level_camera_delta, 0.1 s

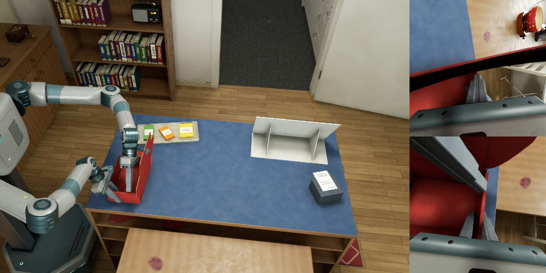R -412 1402 942, 42 91 -5, -11 0 -99, 20. L -354 1330 944, -6 82 -57, -9 -57 -81, 0. Base. Camera 1429, 0 72 70, 100 -1 0

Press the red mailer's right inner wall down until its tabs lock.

R499500500500500500499 L500500500500500500500 B500500500
